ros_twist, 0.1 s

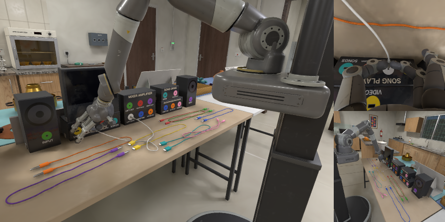R 699 177 47, 48 -5 -88, 19 98 5, 4, tips 0 -16 159, 30 94 177, 0 11 161, -30 94 177. Base. Camera -7 718 437, 47 -82 -32, -86 -51 4

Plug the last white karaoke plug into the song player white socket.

twist: {linear: {x: 0.011, y: -0.005, z: -0.001}, angular: {x: 0.00, y: 0.00, z: 0.00}}
gripper: {position: 0.000}
thumb: {thumb_x: 0.000, thumb_y: 0.000, thumb_z: 0.000}
index: {index_x: 0.000, index_y: 0.000, index_z: 0.000}
middle: {middle_x: 0.000, middle_y: 0.000, middle_z: 0.000}
ring: {ring_x: 0.000, ring_y: 0.000, ring_z: 0.000}
cmd_vel: {linear: {x: 0.000, y: 0.000}, angular: {z: 0.00}}
